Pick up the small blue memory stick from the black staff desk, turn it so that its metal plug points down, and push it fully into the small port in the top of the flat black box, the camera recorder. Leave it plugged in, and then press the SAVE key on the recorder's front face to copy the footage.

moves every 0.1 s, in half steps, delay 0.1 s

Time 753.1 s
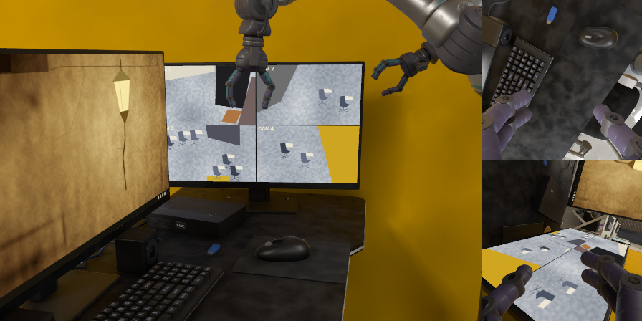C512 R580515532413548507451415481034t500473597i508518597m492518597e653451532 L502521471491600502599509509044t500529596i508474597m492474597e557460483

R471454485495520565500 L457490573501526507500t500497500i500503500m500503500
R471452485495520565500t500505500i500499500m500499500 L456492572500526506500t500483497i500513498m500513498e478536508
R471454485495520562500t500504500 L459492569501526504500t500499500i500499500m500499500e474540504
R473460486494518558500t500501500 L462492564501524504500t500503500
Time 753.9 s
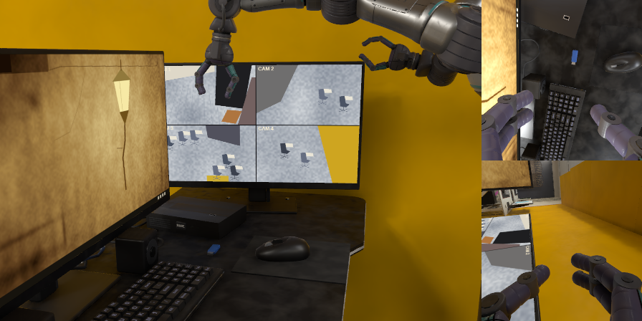C512 R569498527408475529523403492017t500485595i508513596m492513596e639466537 L487518497485599506596516477043t500528596i508473597m492473597e548473483

Rt500499501
R500500500500500500500
L502500499500502500500
R500502500 L502502499
R502508499e503512503 L500508500e500510500
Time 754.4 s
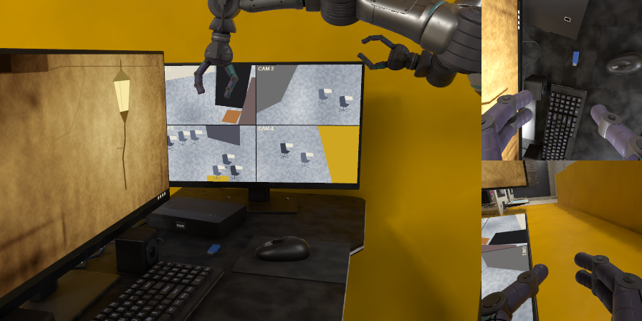C512 R569498527408474530525403492020t500484596i508515597m492515597e638467536 L487518497485599506596516477043t500528596i508473597m492473597e547474483

R502518499e503520503 L500516500e500520500
R500526500e501528502 L500524500e500528500
R500532500e500534500 L500534500e500534500
R501540502e500540500 L502542499e500540500
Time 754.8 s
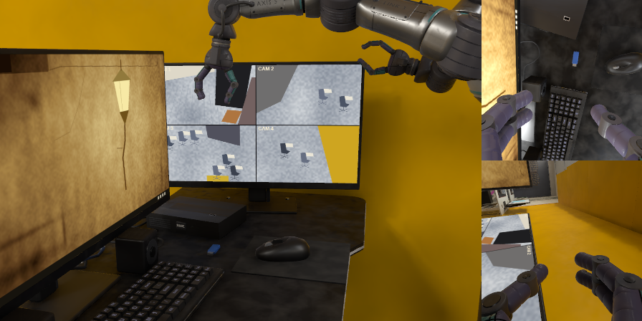C512 R569502527408474529525403492020t500484596i508515597m492515597e638471537 L487522497485599506596516476043t500528596i508473597m492473597e547478483

R501548502e497546500 L502548499e501544502
R502550499e496548501 L500548500e501544502
R502544499e497544500 L500544500e500542500
R500542500e499542498 L500542500e500542500
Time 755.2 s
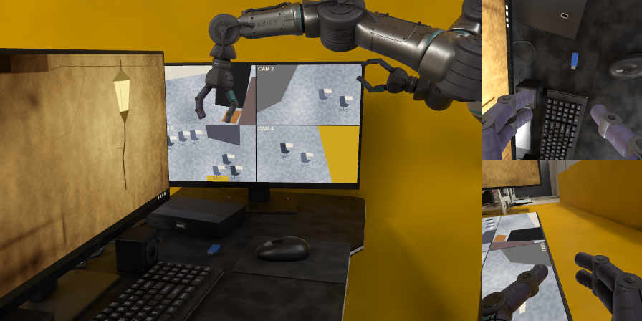C512 R569512527408474530525403492020t500484596i508515597m492515597e637481537 L487532497485599506596516476043t500528596i508473597m492473597e547487484

R500542500e500542500 L500542500e500542500
R499538498e500540500 L500538500e500540500
R502536499e500538500 L502536499e500538500
R502538499e500540500 L502538499e501538502
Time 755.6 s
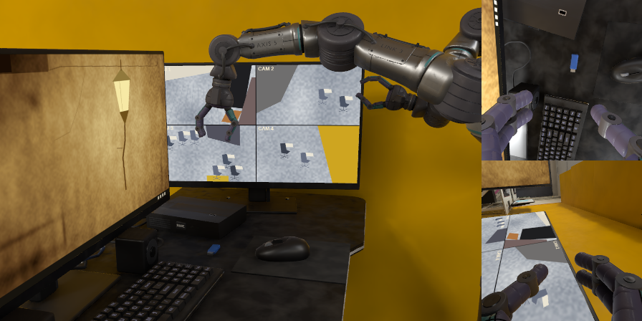C512 R569521527408474530525403492020t500484596i508515597m492515597e637490537 L486541497485599506596516476043t500528596i508473597m492473597e547496484

R500538500e500540500 L500538500e500540500
R500538500e500540500 L500538500e500540500
R502538499e500538500 L500538500e500538500
R502536499e500538500 L500536500e500536500
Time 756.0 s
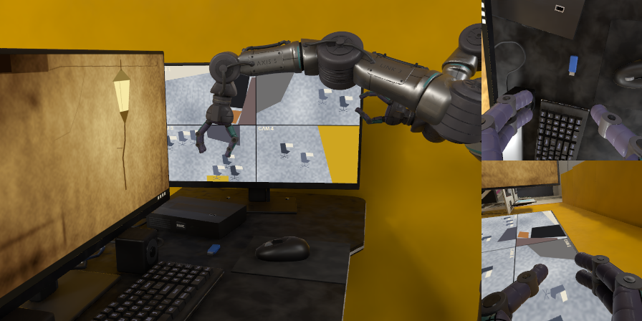C512 R569529527408474530525403492020t500484596i508515597m492515597e637498537 L487550497485599506596516476043t500528596i508473597m492473597e547505484

R500536500e500538500 L500536500e500536500
R500538500e500538500 L502536499e500538500
R500538500e502538499 L502536499e500540500
R500538500e502540499 L500538500e500542500
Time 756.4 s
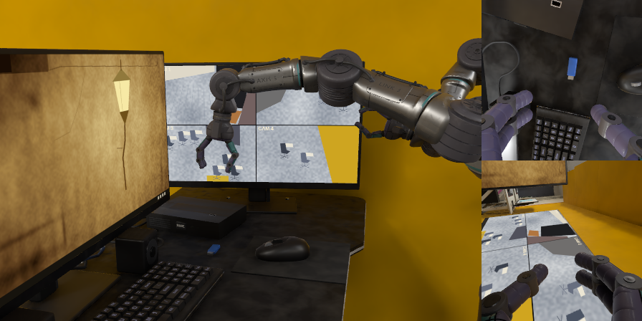C512 R569538527408474530525403492020t500484596i508515597m492515597e637507537 L487558497485599506596516476043t500528596i508473597m492473597e547513484

R500540500e500542500 L500542500e500540500
R502542499e500542500 L500542500e500540500
R502540499e500540500 L500540500e500540500
R500538500e500540500 L502538499e500540500
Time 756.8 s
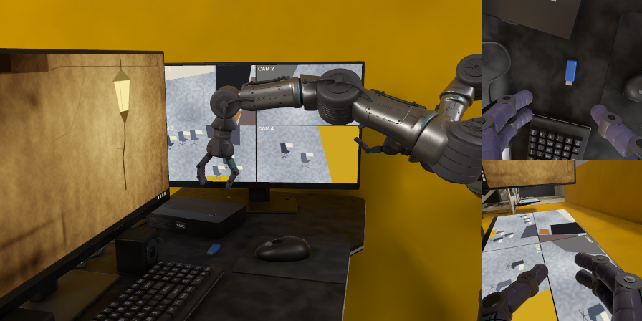C512 R569546527408474530525403492020t500484596i508515597m492515597e637516537 L487567497485599506596516476043t500528596i508473597m492473597e547522484

R500538500e500540500 L502540499e500540500
R500540500e500540500 L501540502e500540500
R500540500e500540500 L500538500e500540500
R500540500e500540500 L500538500e500540500
